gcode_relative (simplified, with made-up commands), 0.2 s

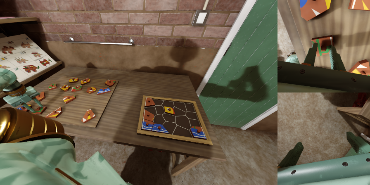R 402 -364 1000, 1 1 -100, 42 91 1, 110. L 85 759 846, 1 -1 -100, 99 14 0, 31. Base. Head 37 42. Camera 173 50 1287, 60 45 -67, 60 -80 0

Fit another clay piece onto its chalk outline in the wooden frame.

T2 G91 G1 X0.1 Y0.0 Z-5.0
